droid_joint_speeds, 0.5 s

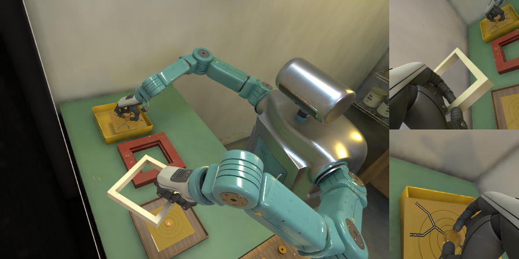R joints 121 50 -107 87 -116 74 -103, 665 -359 71, 0 0 -100, 83 -56 0, 12, tips 18 27 107, 18 63 108, 6 45 63. L joints 128 30 -75 57 105 -86 -17, 642 183 303, 0 0 -100, -64 77 -1, 0, tips 18 -35 106, 18 -58 109, 6 -35 74. Torso joints 162. Base. Camera 764 431 782, -35 -64 -68, -93 34 16

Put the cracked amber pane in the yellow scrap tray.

[-0.05, 0.04, 0.03, -0.29, 0.05, -0.16, -0.30, 1.00, 0.000, 0.000, 0.000, 0.000, 0.000, 0.000, 0.000, 0.000, 0.000, 0.00, 0.00, 0.00, 0.00, 0.00, 0.00, 0.00, 1.00, 0.000, 0.000, 0.000, 0.000, 0.000, 0.000, 0.000, 0.000, 0.000, 0.000, 0.000, 0.000, 0.000]
